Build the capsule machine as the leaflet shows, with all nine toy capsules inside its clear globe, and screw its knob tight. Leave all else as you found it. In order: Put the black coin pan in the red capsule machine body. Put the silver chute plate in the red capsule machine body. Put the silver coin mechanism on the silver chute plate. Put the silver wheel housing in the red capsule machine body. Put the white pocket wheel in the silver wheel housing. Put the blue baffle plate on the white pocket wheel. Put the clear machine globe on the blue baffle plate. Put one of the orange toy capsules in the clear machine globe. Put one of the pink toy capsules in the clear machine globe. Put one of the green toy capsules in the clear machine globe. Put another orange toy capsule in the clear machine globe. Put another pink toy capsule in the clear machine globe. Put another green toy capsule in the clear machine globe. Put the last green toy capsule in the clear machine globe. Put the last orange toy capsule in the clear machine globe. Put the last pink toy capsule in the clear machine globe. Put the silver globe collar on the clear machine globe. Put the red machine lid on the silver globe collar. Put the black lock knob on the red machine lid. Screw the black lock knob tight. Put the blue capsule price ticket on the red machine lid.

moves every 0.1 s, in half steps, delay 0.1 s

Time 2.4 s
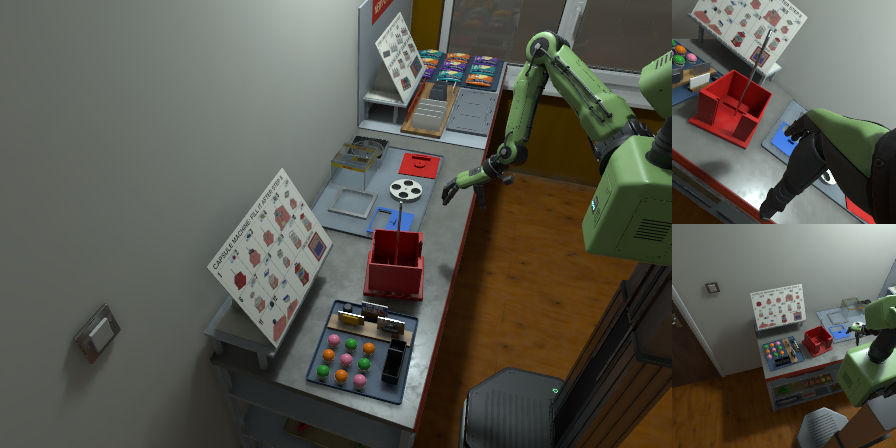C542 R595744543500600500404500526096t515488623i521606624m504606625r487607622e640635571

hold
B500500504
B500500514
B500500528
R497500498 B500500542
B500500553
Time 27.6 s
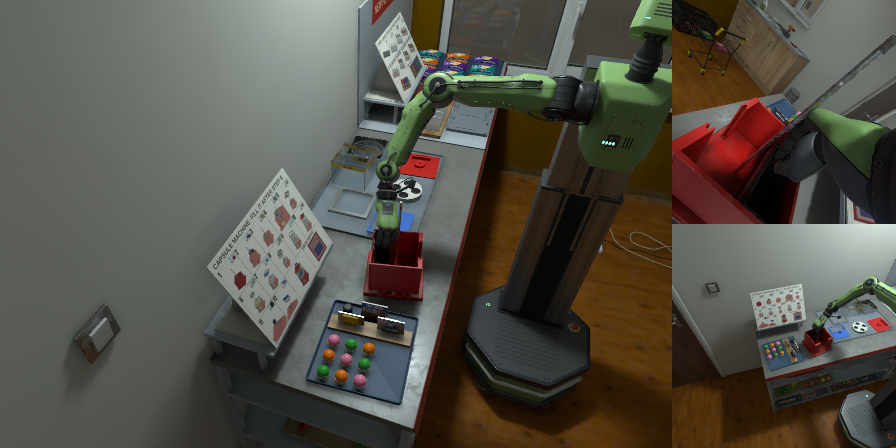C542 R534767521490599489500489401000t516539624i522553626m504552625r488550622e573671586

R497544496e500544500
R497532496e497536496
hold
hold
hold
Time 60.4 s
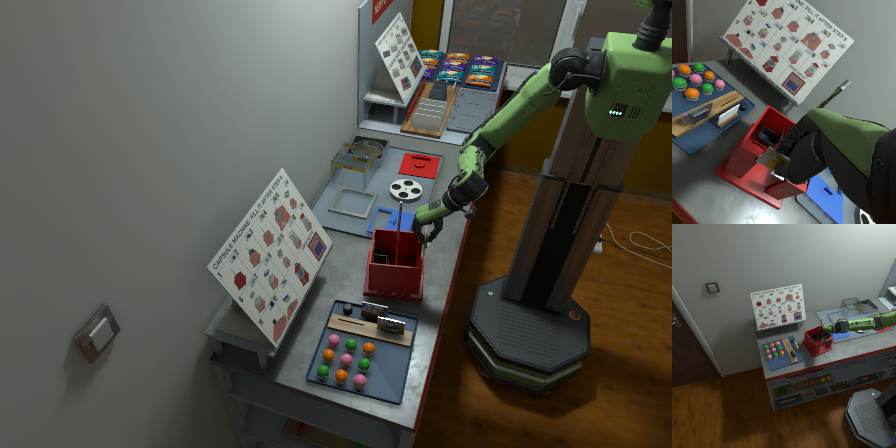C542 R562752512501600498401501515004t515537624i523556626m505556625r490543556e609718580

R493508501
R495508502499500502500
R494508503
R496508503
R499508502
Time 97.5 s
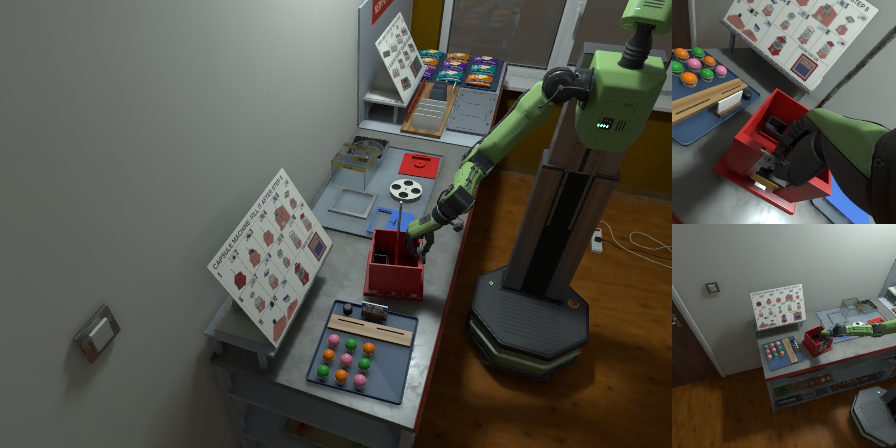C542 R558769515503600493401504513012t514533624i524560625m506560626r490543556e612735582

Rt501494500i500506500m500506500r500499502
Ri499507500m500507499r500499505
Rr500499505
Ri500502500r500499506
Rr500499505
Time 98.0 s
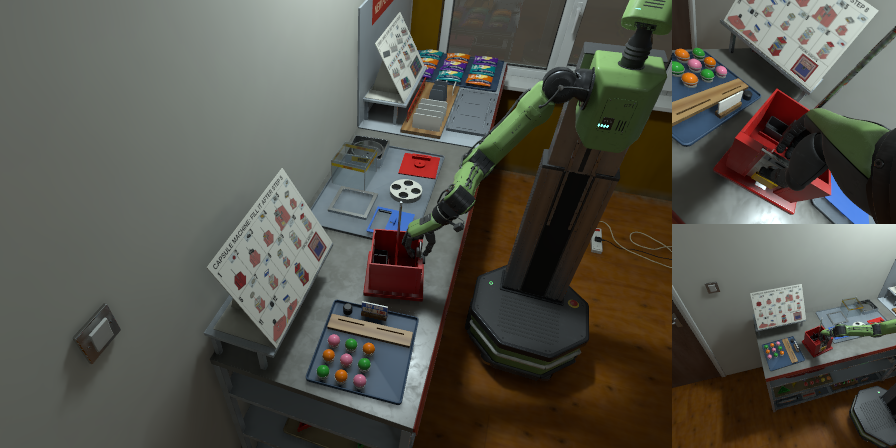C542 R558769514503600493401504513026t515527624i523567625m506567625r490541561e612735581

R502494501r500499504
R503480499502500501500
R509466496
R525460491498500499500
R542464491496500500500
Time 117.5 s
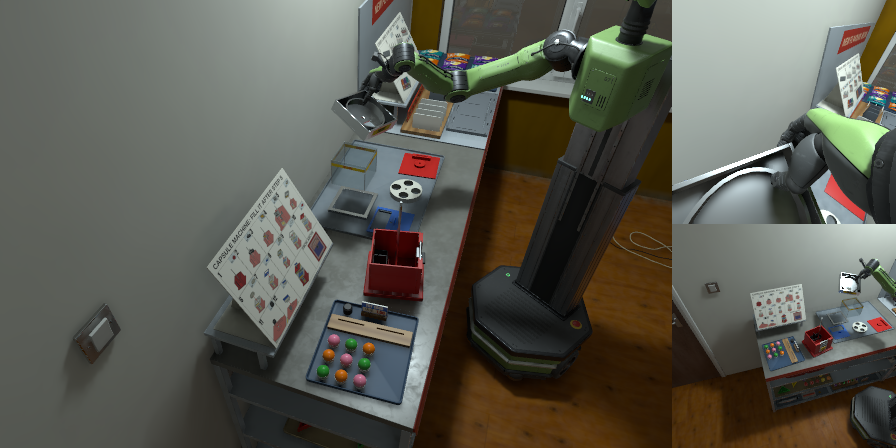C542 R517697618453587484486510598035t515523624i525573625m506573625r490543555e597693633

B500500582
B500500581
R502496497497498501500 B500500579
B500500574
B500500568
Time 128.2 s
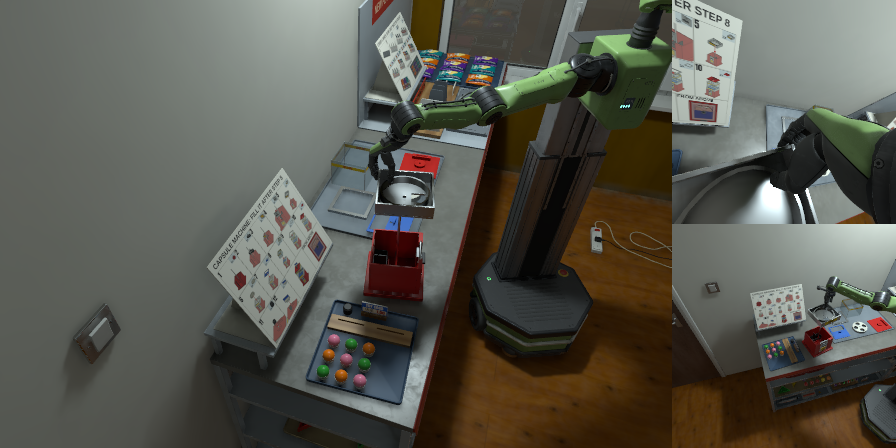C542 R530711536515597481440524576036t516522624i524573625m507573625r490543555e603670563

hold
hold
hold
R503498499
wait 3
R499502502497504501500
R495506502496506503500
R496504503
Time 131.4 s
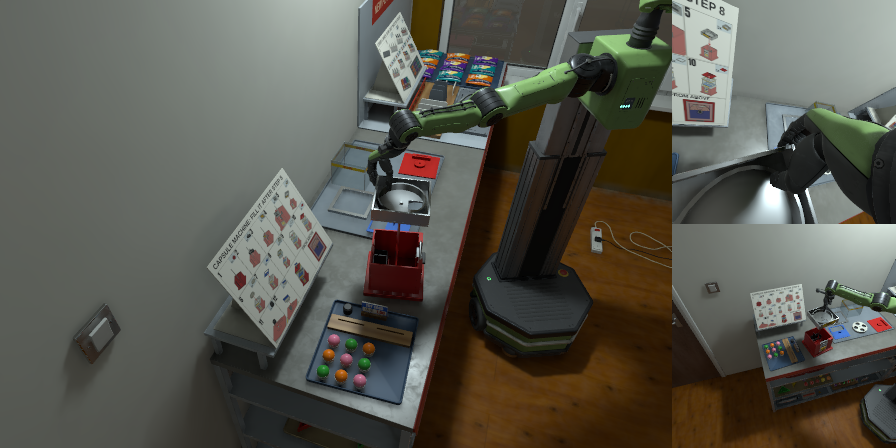C542 R530718536513597480443524578036t516522624i524573625m507573625r490543555e603671562

R500498500
R500498500
R501498498497500501500
R500498500
R499500502
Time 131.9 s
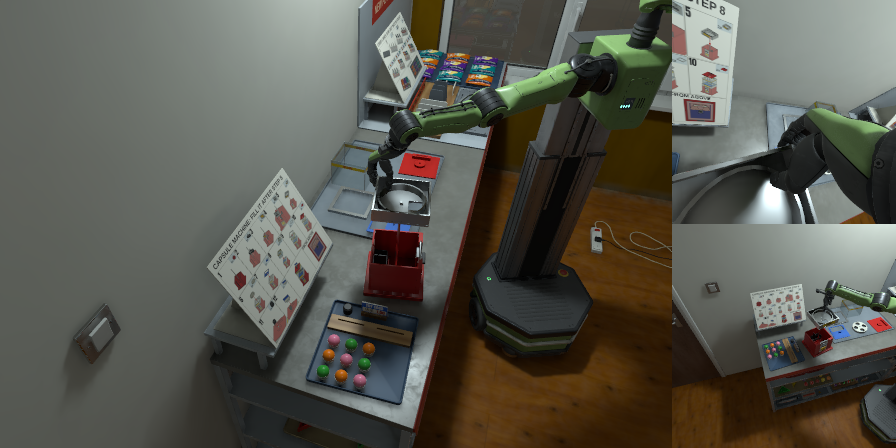C542 R529718536513597480442524578036t516522624i524573625m507573625r490543555e604671562

R501500503500500500500
R503502502501500498500
R504504500
R503504502
R502502501
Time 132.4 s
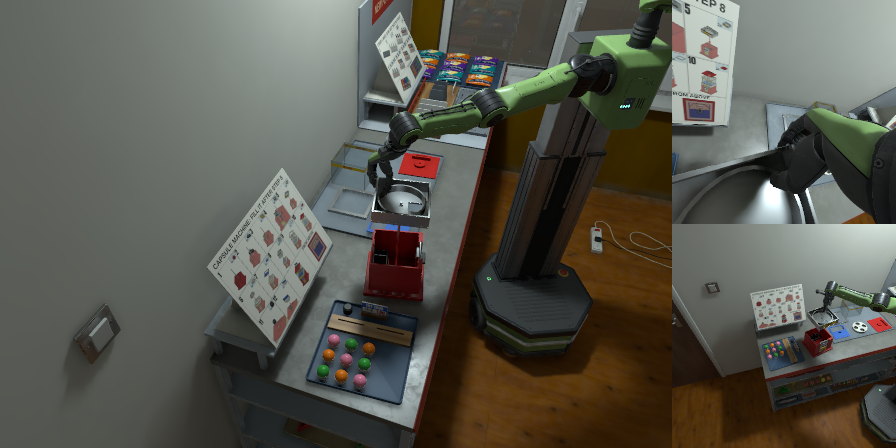C542 R530719536513597481442523578036t516522624i524573625m507573625r490543555e604671562

hold
hold
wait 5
R502498501
R502508501e500510500
R502522501e500524500
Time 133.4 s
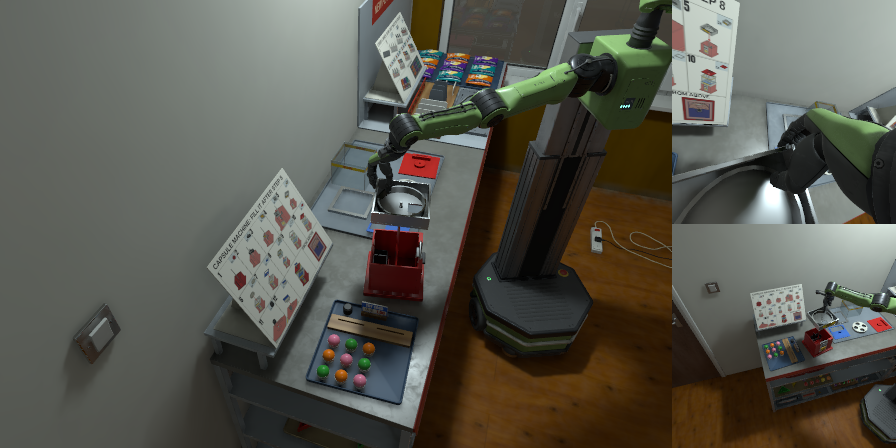C542 R530721536513597481442523578036t516522624i524573625m507573625r490543555e604672562

R502534501e500538500
R502544501e500544500
R502554501e501548498
R502552501e501546498
R502546501e500546500
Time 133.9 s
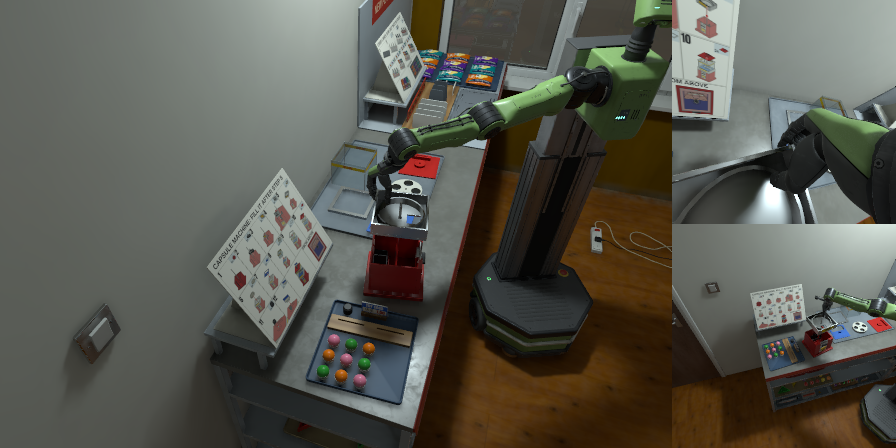C542 R530734536513597481443523578036t516522624i524573625m507573625r490543555e604684561

R502544501e500546500
R502542501e500546500
R502542501t502531490m501487495e500544500
R502542501e500544500
R502542501e500544500
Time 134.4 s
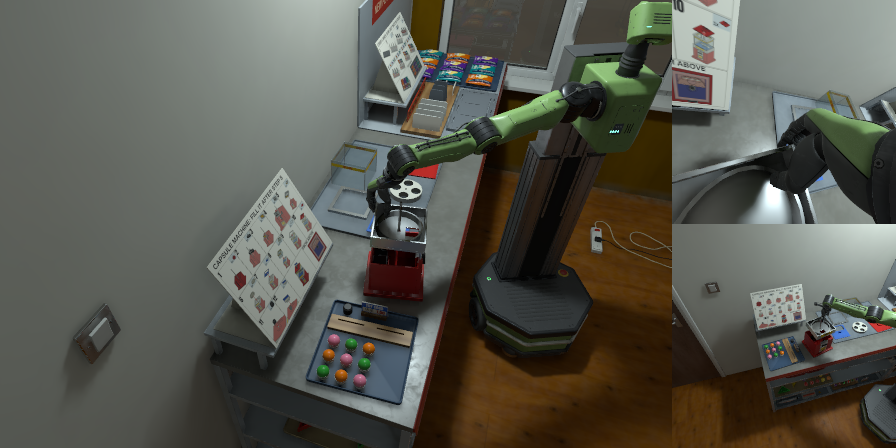C542 R529746536513597481443523578036t516522624i524572625m507573625r490543555e604696561

R502542501e500544500
R502542501e500544500
R502536501e499544502
R503526499e499540502
R502512501
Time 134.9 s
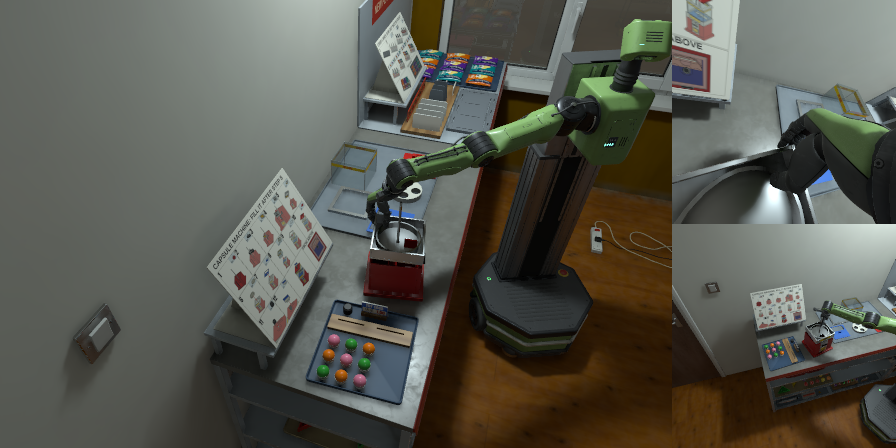C542 R529757536513597481442523578036t516522624i524572625m507573625r490543555e604708562

hold
hold
hold
hold
hold
R500500500498498499500
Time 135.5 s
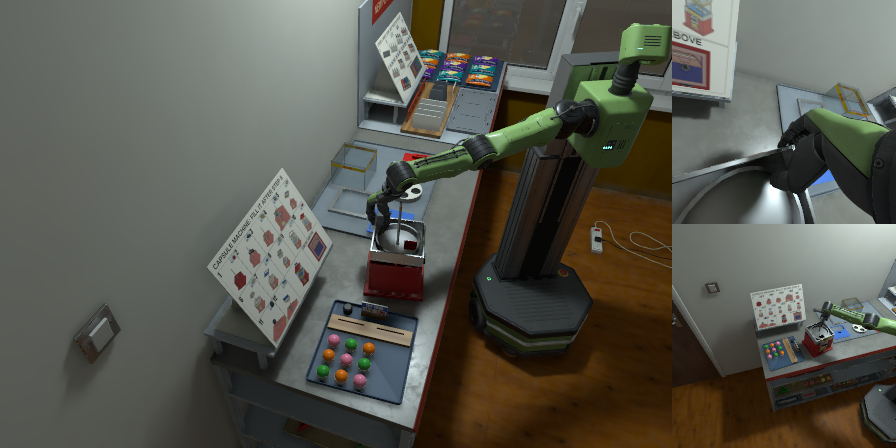C542 R529758536513597481443523578036t515522624i524572625m507573625r490543555e604709562

R500502500
R500502500497498498500
R500502500
R498500499498496499500
hold
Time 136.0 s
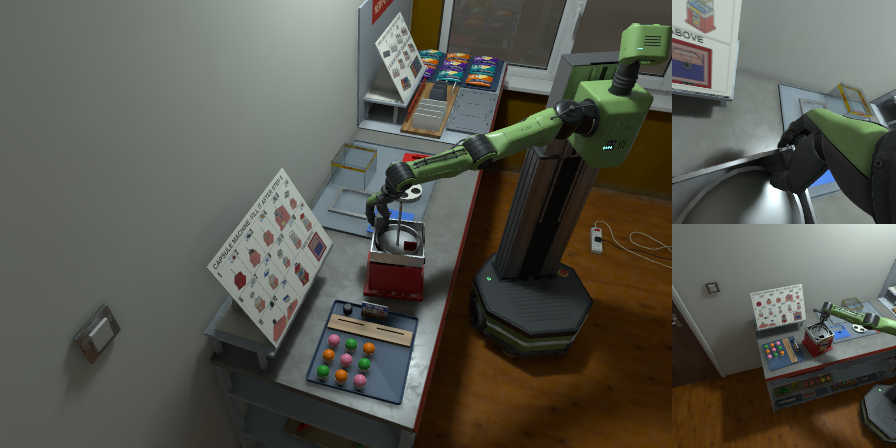C542 R529759536514597480441524577036t515522624i524572625m507573625r490543555e604708561

R502498501
R503500504498504499500
R504500505498506499500
R505498503498506499500
R503498502498500499500
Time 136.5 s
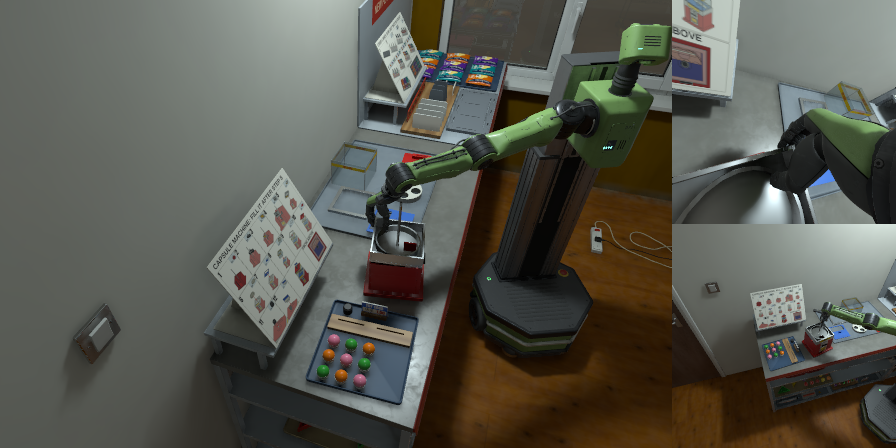C542 R529759536513597480443524579036t515522624i524572625m507573625r490543555e604708561

R500500500498496499500
R499500497498492499500
R497500496497492501500
R498500499498498499500
R503500502498504499500
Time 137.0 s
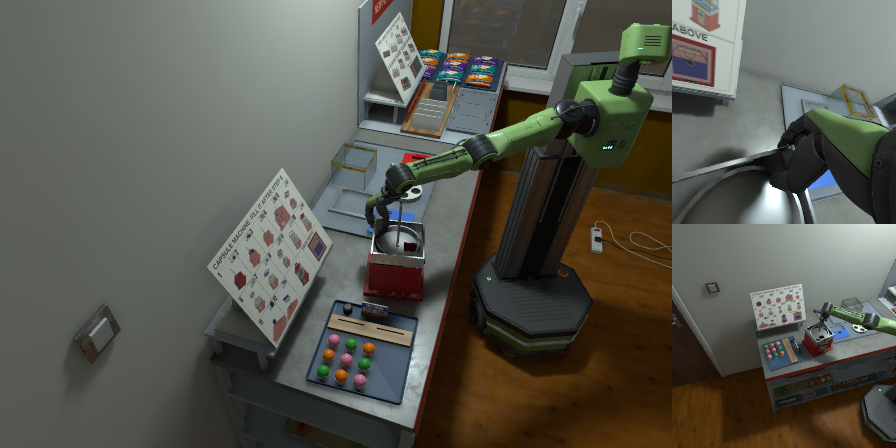C542 R529760536514597480440524576036t516522624i524572625m507573625r490543555e604708561

R505500503
R503500502500502500500
R502500501
R502500501
hold
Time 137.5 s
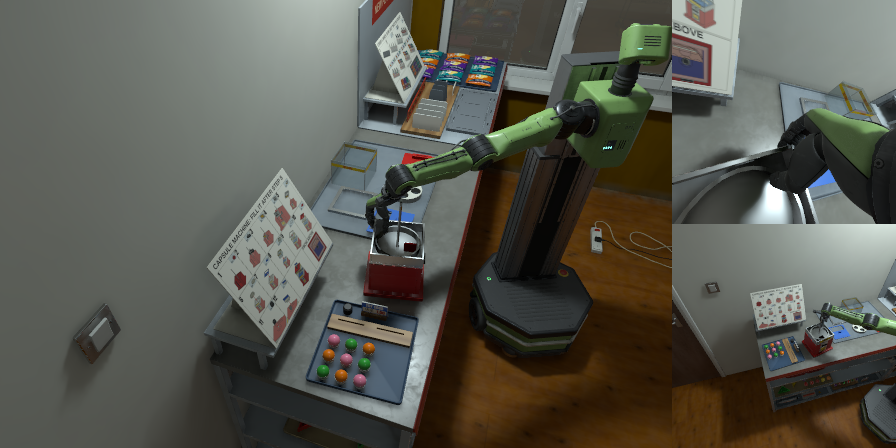C542 R529761536513597480442524578036t516522624i524572625m507573625r490543555e604709561

R502498501
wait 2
R502498501500500500500t501523494i497486497m500491497
Rt500507499i499496499m500497499
Rt500499500i500501500m500501500
Rt500498500i500502500m500502500
Rt500497500i500503500m500504500
Rt500495500i500504500m500505500r500500501
Rt499489500i499511500m500509500r500498505
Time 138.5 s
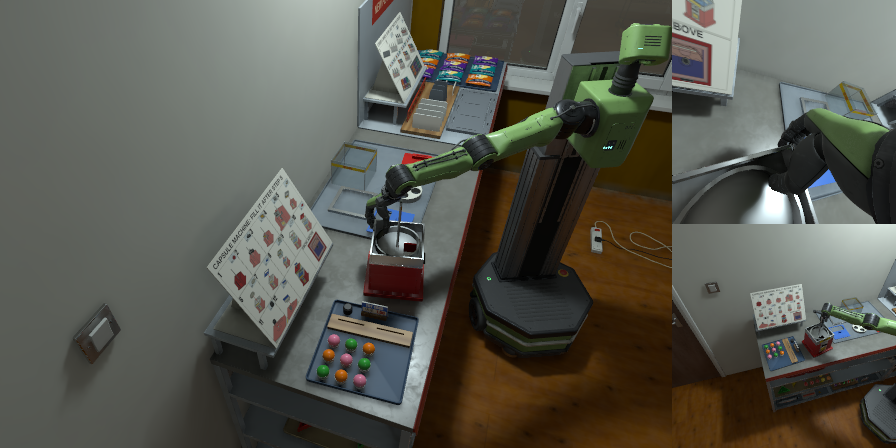C542 R529761536514597480442524578044t516518625i525577625m507577625r490543556e604709561

Rt499492500i499509500m500506500r500497506
Ri499503500r500498507
Ri500499500r500499505
Rr500500504
hold
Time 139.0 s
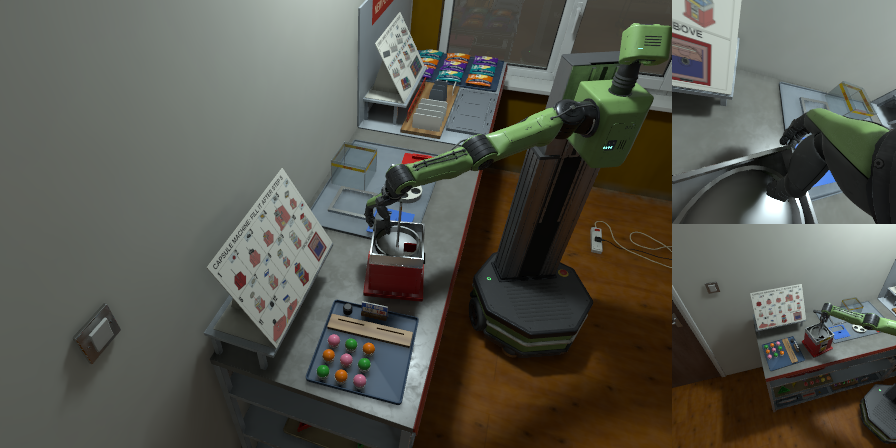C542 R529761536514597480442524578059t515510625i524584625m507583625r490540565e604709561

Rt500501500
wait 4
R500502500
hold
hold
hold
R500496500
R500486500e500488500
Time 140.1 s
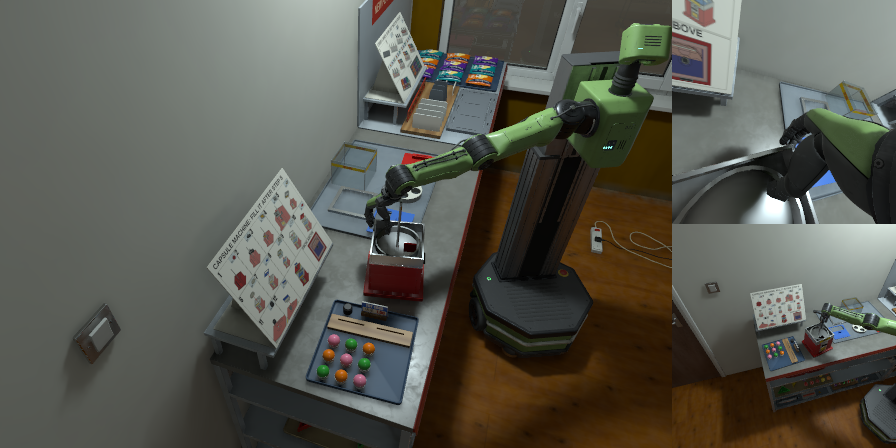C542 R529761536513597480442524577058t515510625i524584625m507583625r490540566e604709561

R500474500e500474500
R500462500e500462500
R502452501e500458500
R500444500e499456502
R500450500e500458500
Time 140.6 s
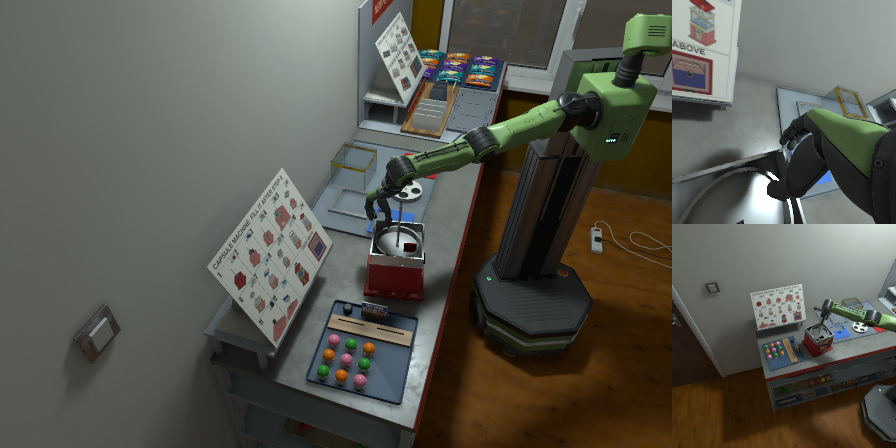C542 R529750536513597480442524578058t515510625i524584625m507583625r490540566e604699561

R500458500e500460500
R500462500e501460498
R501460498e500458500
R501458498e500458500
R500456500e500458500
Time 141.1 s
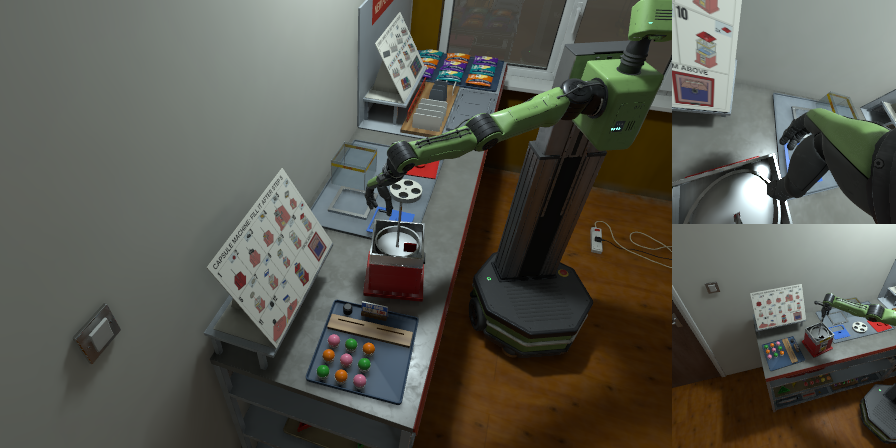C542 R529739536513597480442524577058t515510625i524584625m507583625r490540566e604689561

R500456500e500458500
R500458500e500458500
R500460500e500458500
R500460500e500458500
R500458500e500458500
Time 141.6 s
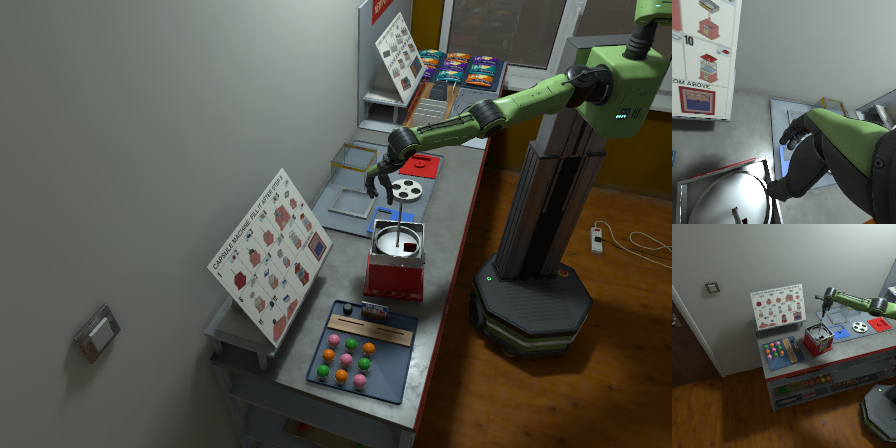C542 R529728536513597480442524577058t515510625i524584625m507583625r490540566e604677561

R500456500e500458500
R500460500e500458500
R500468500e501460498
R500482500e501472498
hold
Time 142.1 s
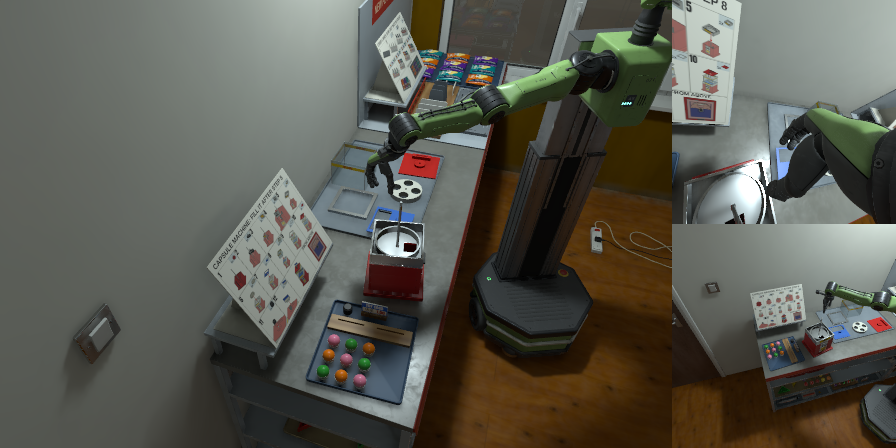C542 R529720536513597480442524577058t515510625i524584625m507583625r490540566e604667561

hold
hold
hold
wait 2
Rt500496500i498505501m499492497
Rt500488501i496513501m498477486
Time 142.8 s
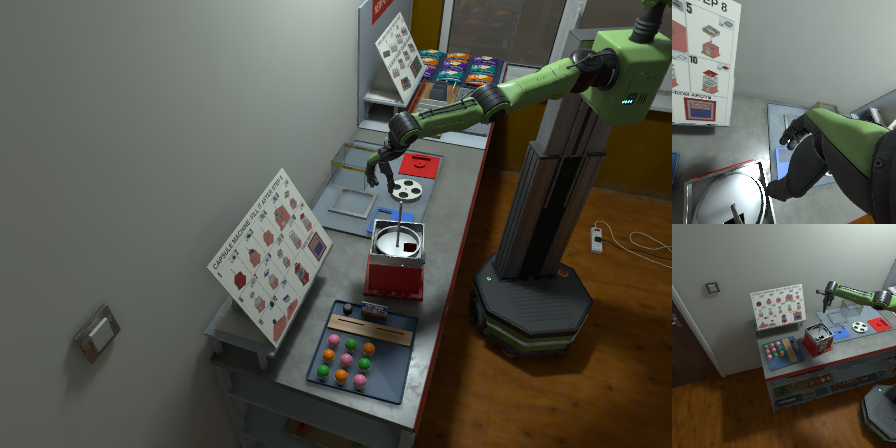C542 R529720536513597480442524577058t515510625i523585626m506581624r490540566e604667561

Rt500482499i494517499m499463464
Rt500483498i493515497m501472458
Rt500489498m501487471
Ri498504499m501497488
Rm500499494
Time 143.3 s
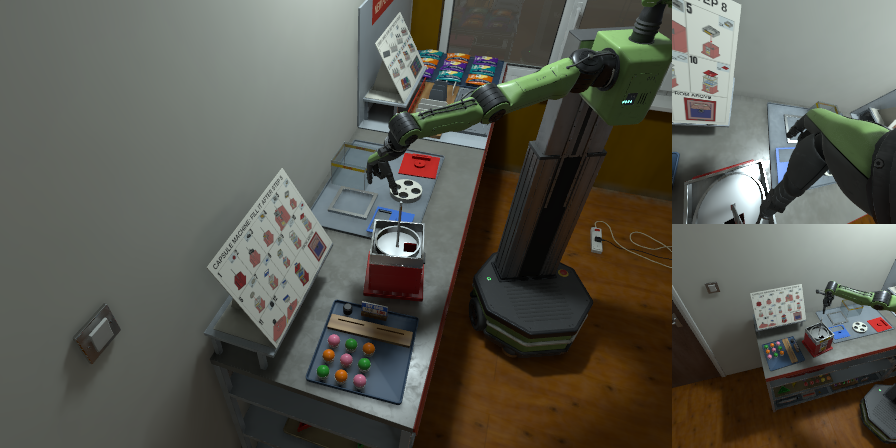C542 R529720536513597480442524577072t515488623i515606624m506544579r490540566e604667561

hold
hold
R510484478506496506500t500506502i500494502
R520470456511490509500t500512502i500489502
R537470434515486515500t500511501i500488501
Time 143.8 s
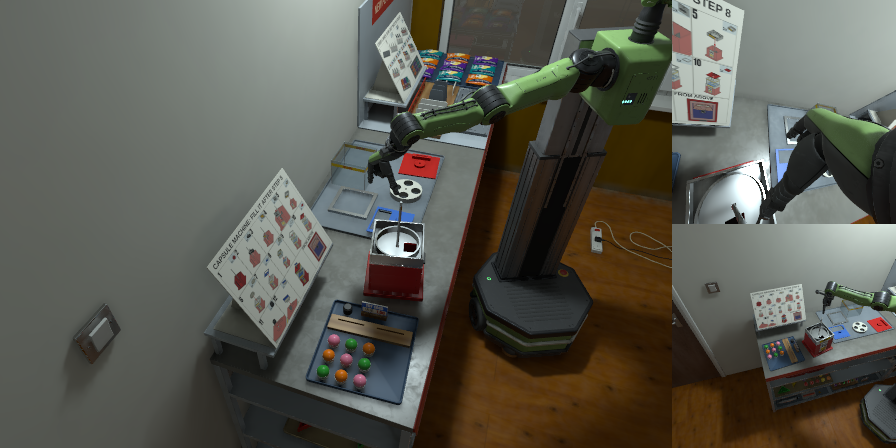C542 R531717532511598484438519576063t515494625i515599626m506543575r490540566e605670560

R549474424517482519500t500511500i500489500
R559484423517478523500t500509499i500490499
R566490431514478524500t500510500i500496500
R571498439510476524500t500504500i500495500
R573504447507476525500t500501500i500499500
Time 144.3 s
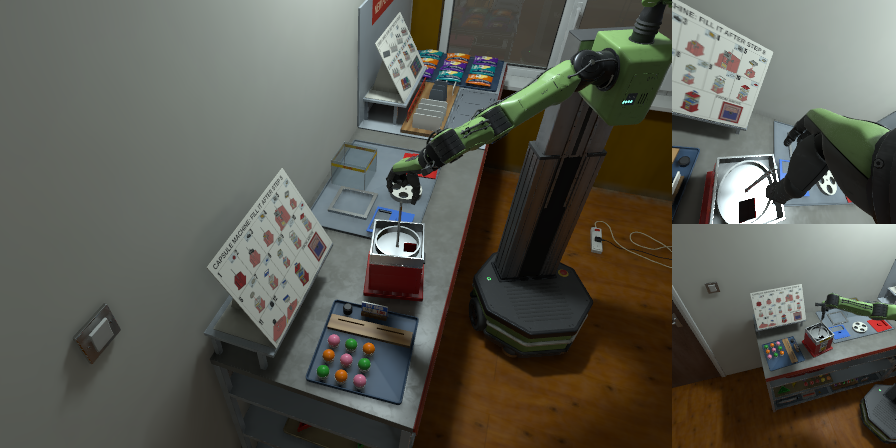C542 R545713514492600498424495564041t515509625i515586625m506543575r490540566e609686559

R574514454504474525500t500507500i500491500m500500498
R576526462502474524500t500501500i500498500m500500499
R575550473502472522500t500507500i500491500
R571572485501472519500t500499500i500502500m500500501
R564586497498474515500
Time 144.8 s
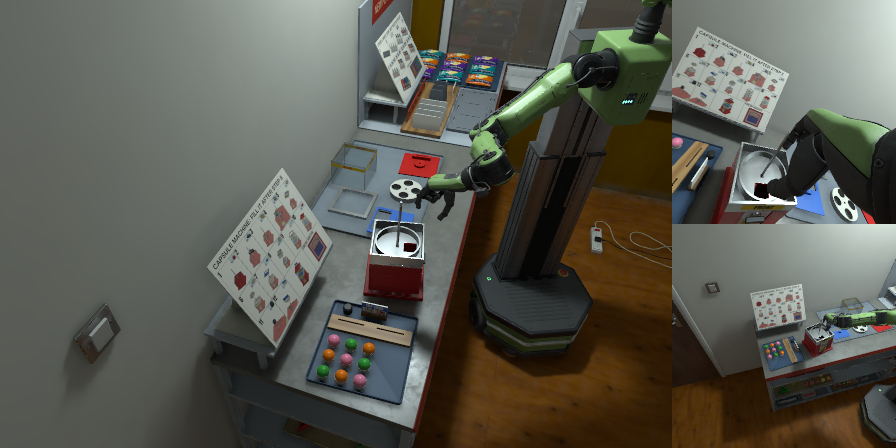C542 R564723506471596496414476544032t515514625i515578626m506543574r490540566e611701569

R558592507498474512500
R556594515495472509500
R554594523494472506500
R551594528493470501500
R548594534492468498500
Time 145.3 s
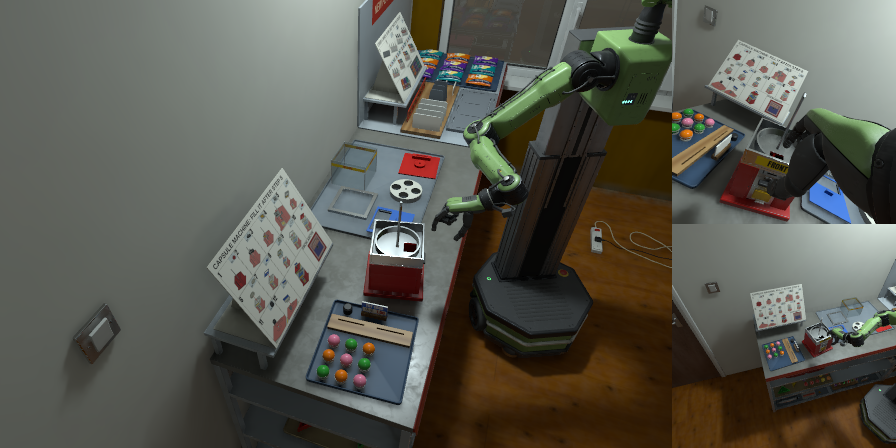C542 R578747511466593483407470522036t515512625i515582626m506543574r490540566e611709587

R542592540492468493500
R536592546492468489500
R532588550493468487500
R526584551494468483500
R522576551496470479500
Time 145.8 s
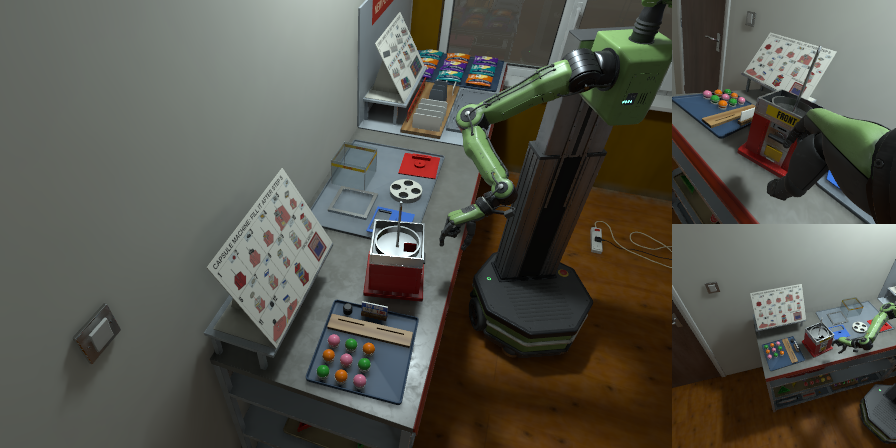C542 R587770522482593469402479496036t515511625i515582626m506543574r490540566e607704606

R517568551498472478500
R516556546500476479500
R512546539500480479500
R510534531500484484500
R507524525501488487500
